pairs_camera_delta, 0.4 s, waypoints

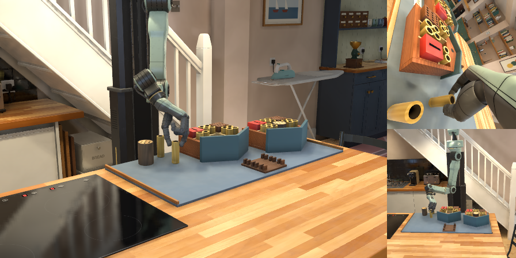R -67 48 1714, -3 99 -13, 100 2 -9, 12, tips 19 34 149, 21 78 151, 8 52 89, -13 48 80. Base. Camera 1494, 0 -97 -25

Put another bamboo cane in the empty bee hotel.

position x=+1 y=-26 z=-6 rotation rx=+0.5 ry=+0.1 rz=+0.0 grip=-12 thumb thumb_x=+1 thumb_y=+7 thumb_z=-2 index index_x=+1 index_y=-7 index_z=-2 middle middle_x=+0 middle_y=+0 middle_z=-6 ring ring_x=+0 ring_y=+0 ring_z=-6 | base forward=+0 left=+0 turn_left=+0.0
